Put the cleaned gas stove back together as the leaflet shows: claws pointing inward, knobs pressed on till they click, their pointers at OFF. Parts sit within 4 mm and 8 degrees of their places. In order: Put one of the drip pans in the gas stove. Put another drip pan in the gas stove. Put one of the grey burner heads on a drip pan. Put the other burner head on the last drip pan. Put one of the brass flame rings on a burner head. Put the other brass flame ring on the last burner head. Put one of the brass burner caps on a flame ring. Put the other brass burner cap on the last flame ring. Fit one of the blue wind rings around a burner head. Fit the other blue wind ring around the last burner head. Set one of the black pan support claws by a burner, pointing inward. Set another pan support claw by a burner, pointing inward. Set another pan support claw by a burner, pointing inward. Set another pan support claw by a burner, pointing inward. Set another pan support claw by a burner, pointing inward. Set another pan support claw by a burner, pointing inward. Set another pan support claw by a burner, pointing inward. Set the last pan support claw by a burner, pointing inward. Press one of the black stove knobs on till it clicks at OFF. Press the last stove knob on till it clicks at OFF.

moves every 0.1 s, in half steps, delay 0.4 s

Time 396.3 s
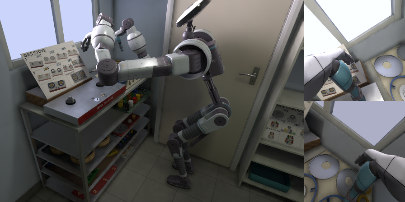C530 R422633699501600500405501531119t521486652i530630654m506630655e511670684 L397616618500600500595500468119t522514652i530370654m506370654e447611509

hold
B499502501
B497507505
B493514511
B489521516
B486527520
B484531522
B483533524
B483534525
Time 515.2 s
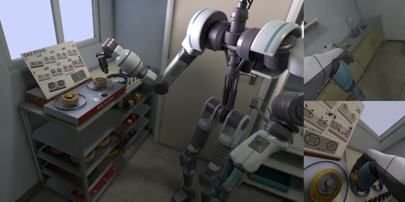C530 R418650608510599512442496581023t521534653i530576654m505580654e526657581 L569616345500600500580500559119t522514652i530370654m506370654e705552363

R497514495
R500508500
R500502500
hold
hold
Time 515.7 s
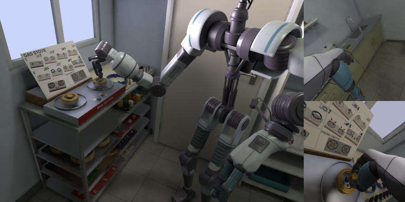C530 R413652592510599512442496581023t521534653i530576654m505580654e521657573 L569616345500600500580500559119t522514652i530370654m506370654e705552363

R500500500
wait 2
R497508499
R493516499500498500500
R495524498
R497526499
R500524500
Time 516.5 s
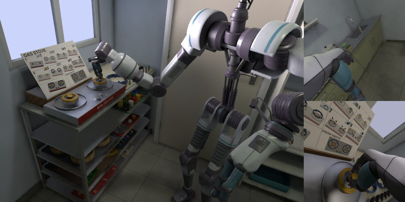C530 R413653592510599511442497581023t521534653i530576654m505580654e521658573 L569616345500600500580500559119t522514652i530370654m506370654e705552363

R500518500
R500510500
hold
hold
hold
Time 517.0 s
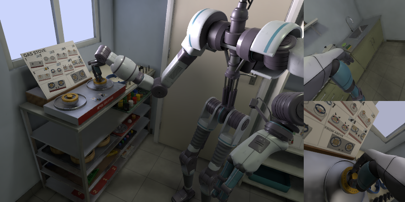C530 R412659591510599511441497581023t521534653i530576654m505580654e523659572 L569616345500600500580500559119t522514652i530370654m506370654e705552363

R500504500t501514497i500493498
R501502502t501506499i500498500m501496499
R499502503500500500500t500499500i500501500m500501500
Rt500499500i500501500
R500502500t500499500i500502500m500502501
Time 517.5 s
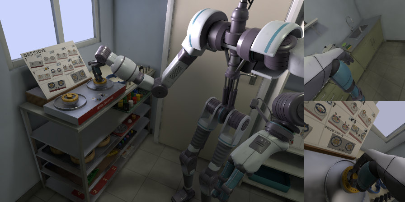C530 R412659591510599511441497581021t520536652i530575653m505580654e523659572 L569617345500600500580500559119t522514652i530370654m506370654e705552363

Rt500499500
Rt500498500i500503500m500503500
Rt500496500i500504500m500504500
Rt500496500
Rt500496500
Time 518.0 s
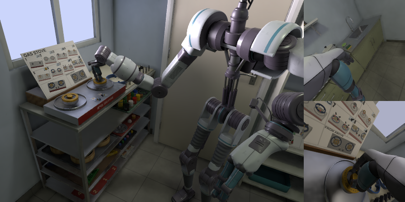C530 R412659591510599511441497581024t520534653i530576654m505581654e523659572 L569616345500600500580500559119t522514652i530370654m506370654e705552363

Rt500496500
Rt500496500
R500500500
R500492500t501496501i499502501
R500480500t502495502i499503501m500499500
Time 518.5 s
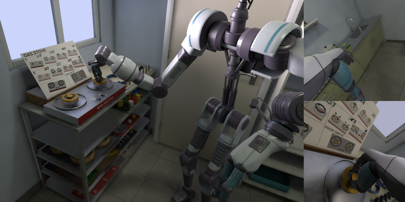C530 R412659591510599511441497581030t519532652i530579654m505585654e523659572 L569616345500600500580500559119t522514652i530370654m506370654e705552363

R501472511t502502501i500498501m500495500
R503470528t501508500i500496500
R507482555495500498500t500506500m500495500
R510496581490498498500t500505500m500496500e508492541
R510510599490496498500t500504500i500499500
R511518605491496500500t500504500
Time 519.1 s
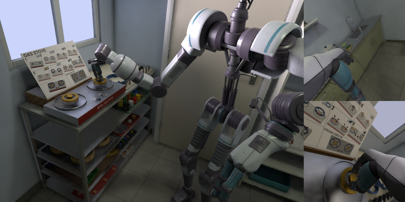C530 R412655592510599511441497581034t521528653i530582655m505584654e522658572 L569616345500600500580500559119t522514652i530370654m506370654e705552363

R513524604489496501500t500504499i500497499m500498499
R512522603489496501500t500499500i500499500m500499500
R512522603490498498500t500501500
R513522604490498498500t501507498i500496499m500498499
R513522604491496500500t501515496i500491497m501495498
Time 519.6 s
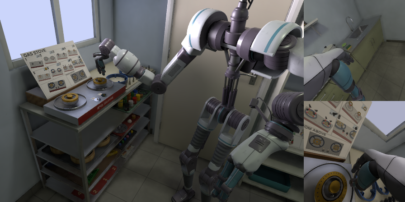C530 R414655613511599504439503579020t521537653i530577655m505578654e524656582 L569616345500600500580500559119t522514652i530370654m506370654e705552363

R513524604491496500500t500499500i500502500m500501500
R511528601490496498500t499494502
R509528597490496498500i500506502
R510534583493496499500
R508536566494498501500
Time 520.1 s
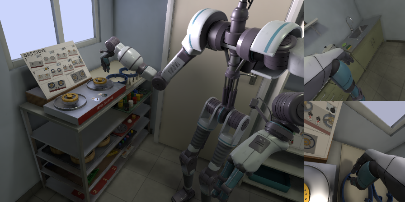C530 R417661640512599494437512577008t522545651i530572653m506575653e526653592 L569616345500600500580500559119t522514652i530370654m506370654e705552363

R506534540
R501524520
R500518504
R501510502
hold
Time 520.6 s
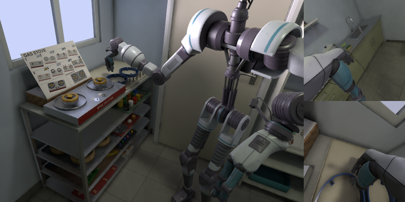C530 R420669663513598486435520573018t521539653i530577655m505577654e526648602 L569616345500600500580500559119t522514652i530370654m506370654e705552363

R500502500500498500500
R500500500
hold
hold
hold
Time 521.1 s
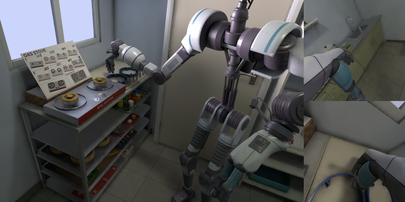C530 R421673666513598486435519573018t521539653i530577655m505577654e526648602 L569616345500600500580500559119t522514652i530370654m506370654e705552363

R500514500
R498526501
R498530501
R498526501t500502500i500498500m500499500
R500522500t500505500i500495500m500496500
R502518499i500495500
